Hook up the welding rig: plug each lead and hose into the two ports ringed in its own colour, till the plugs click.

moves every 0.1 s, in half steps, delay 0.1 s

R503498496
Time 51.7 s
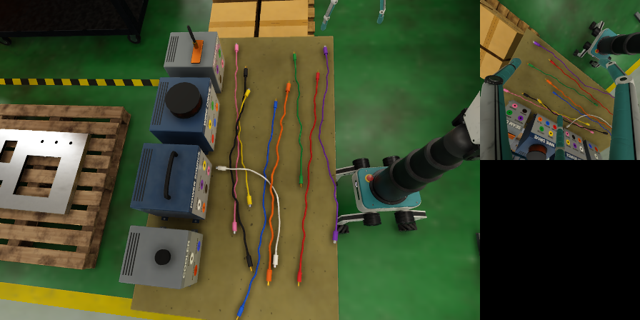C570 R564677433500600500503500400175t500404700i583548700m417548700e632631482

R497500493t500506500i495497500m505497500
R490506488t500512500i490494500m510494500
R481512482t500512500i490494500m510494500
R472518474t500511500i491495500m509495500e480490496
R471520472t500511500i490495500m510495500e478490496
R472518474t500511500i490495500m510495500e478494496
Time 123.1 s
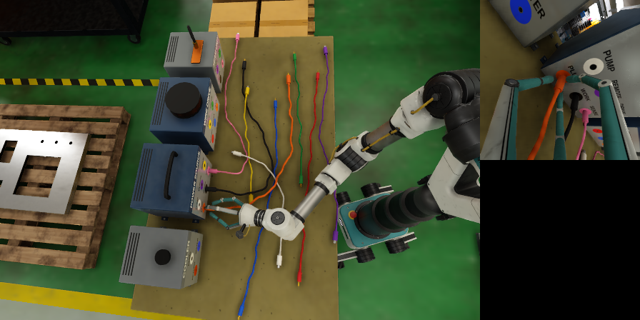C570 R439763296410537523502449586031t500478699i519511699m481511700e572744337

R502498502t500505500i496498500m505498500
Rt500510500i492495500m509495500
R502496502t500506498i493496498m508496497
Rt500501500i500500501m501499500
Rt500503499i496498499m504498499
Rt500513497i485491495m515491495
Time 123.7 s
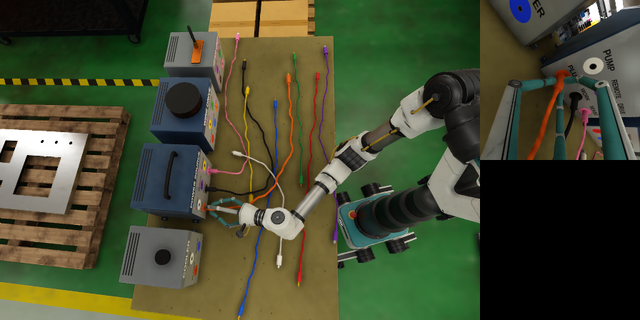C570 R439763296410537523501449586018t500484699i514508699m487507699e572744338

R502496498t500521493i475486489m525486489
R498494498t500517494i479488491m521488491
R494494499
R488494499
R482494502t500517494i479487491m522487490
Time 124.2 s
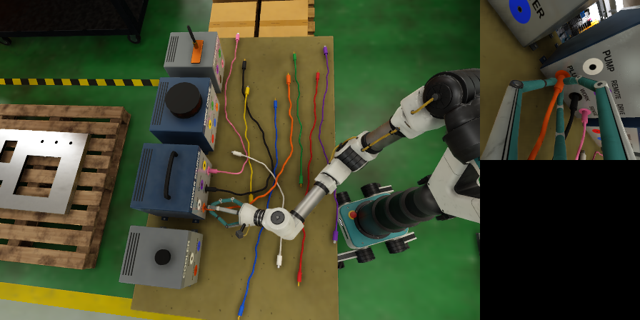C570 R439763296410537523501449586013t500487698i511507698m488506699e572744337

R478494502t500519493i477485490m526485488
R476494502t500521492i475483488m529484486
R476494502t500523491i474482487m531483485
hold
Ri473483487m530484485
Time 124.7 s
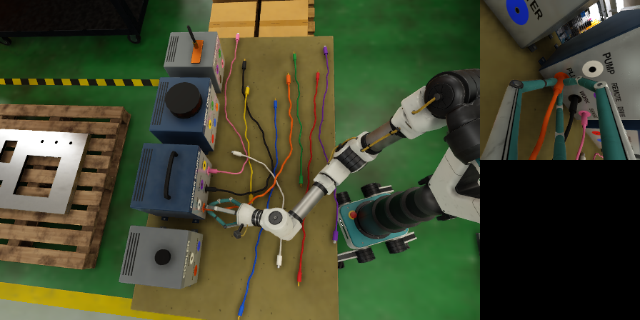C570 R437762296410537524501449586013t500487698i510507698m488506699e570744336

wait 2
R486496503
R490496501
R496498500
R500496500t500517494i480487491m523487490
R504496498t500506498i493495497m508496497
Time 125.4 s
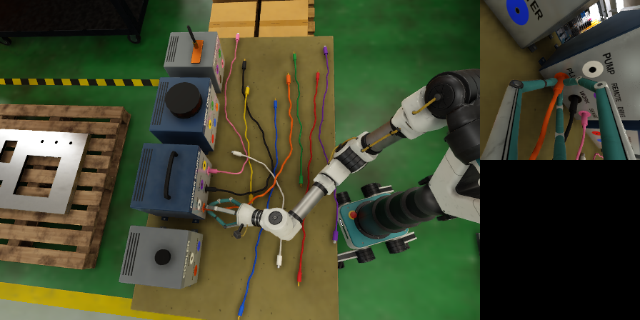C570 R437762296410537524501449586013t500488698i510508698m488506699e571744337

R506492497t500499500i500500499m499500500e496500504
R510484497t500499500i501501500
R516472498t500498500i501501500m499500500
R529458507500502498500t500499500i502501501m499501500
R540450520498502496500t500496500i505503501m496504500
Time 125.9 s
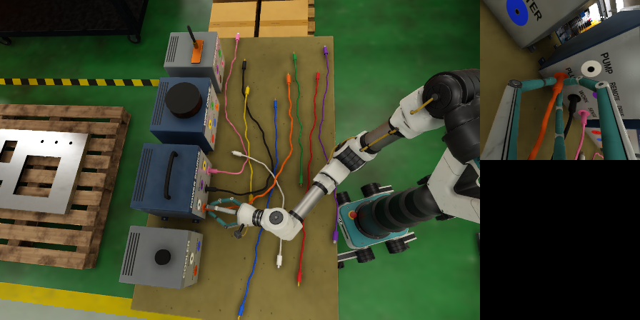C570 R438760296410537523501449586020t500483699i511509698m484507699e571744338

R551452545497504492500t500494500i507502501m495504500
R557460569495504486500i506502501e536514541
R561468590492506483500t500497501i504501501e539512552
R565476606492508479500e542512558
R565486612492508479500i502500500e544510560
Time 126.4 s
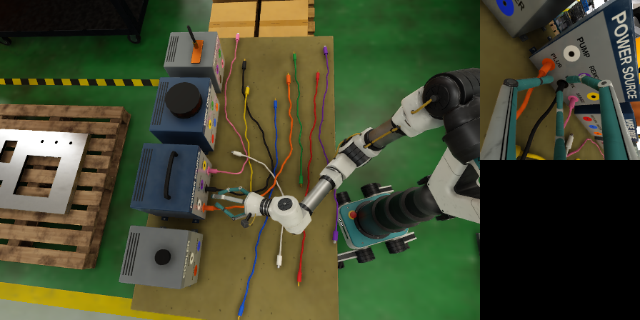C570 R449753308414545524500452588033t500477699i519512699m479511699e579747346

R566494616492508479500e546508560
R566502616490508479500e546506562
R566508614490508479500e548502561
R563512610490508479500e546500560
R556516601492506481500e544498554
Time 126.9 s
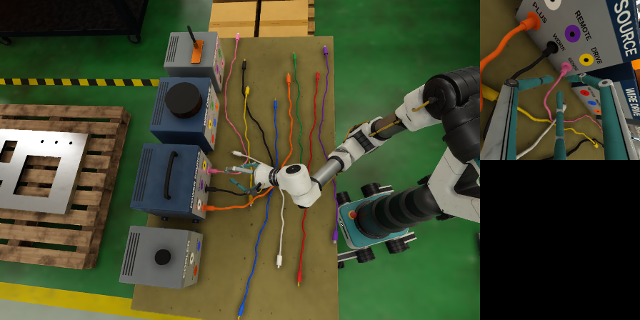C570 R464754334424560524497460591034t500477700i520512699m479511699e589748358

R546514580494506484500e535498545
R534512557497504488500
R521506532
hold
hold
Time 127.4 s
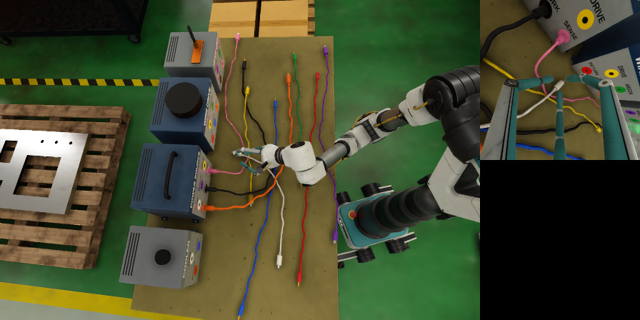C570 R471757346430567524496463593034t500477700i520512699m479511699e594748365

hold
hold
R494502505498500496500
R485510516495502488500
R473520531492502479500
R466528542489502473500
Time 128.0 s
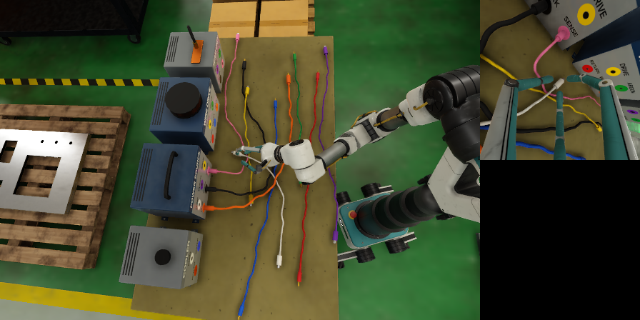C570 R470759347432570523495464593034t500477700i520512699m479511699e591747364

R466532540491502473500
R471532533492502479500
R482532520495500486500e473490509
R491532509e493496511
R496524502
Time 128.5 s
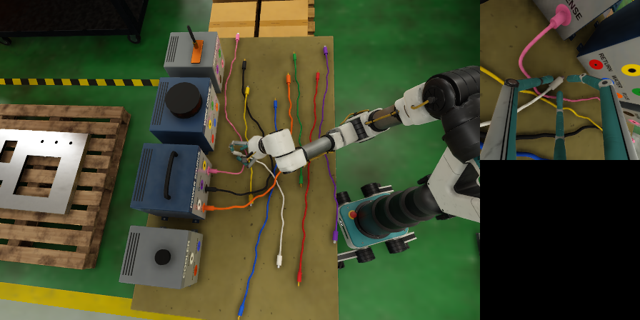C570 R464767354444581520491471595034t500477700i520512699m479511699e583745365

R500518500
R500508498
hold
R502500498
hold
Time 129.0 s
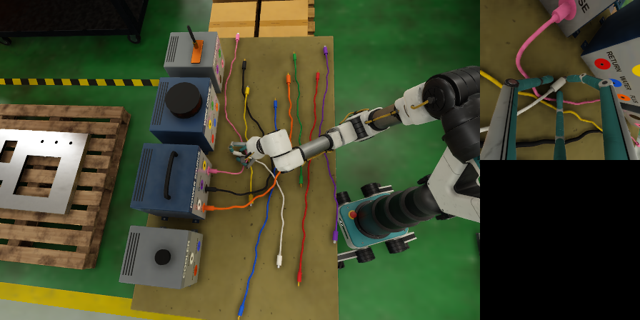C570 R464770354444581519491471595033t500477700i520512699m480512699e584746365

hold
Rt500499500
hold
R502502500
R504504498t500502500i498499500m502499500
R504506498t500504500i496498500m504498500
R504508498t500504500
R502510500t500504500i496498500m503497500
Rt500504500i496498500m503497500
